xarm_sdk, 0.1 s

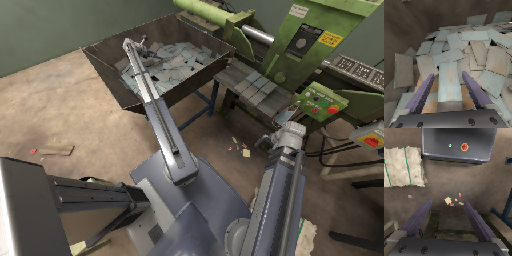R 459 -38 613, 0 0 -100, 0 100 0, 80. L 457 942 703, 78 5 -62, 5 -100 -3, 70. Camera 4 51 1295, 33 36 -87, 74 -67 0
right.set_servo_cartesian([458.7, -38.5, 613.1, -179.9, 0.1, 180.0])
right.set_gripper_position(850)
left.set_servo_cartesian([457.2, 941.9, 702.7, -177.1, -51.8, 0.3])
left.set_gripper_position(744)

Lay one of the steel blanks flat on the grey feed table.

right.set_servo_cartesian([458.6, -38.6, 613.1, -180.0, 0.0, 180.0])
left.set_servo_cartesian([459.3, 941.6, 694.9, -176.1, -49.1, -0.5])
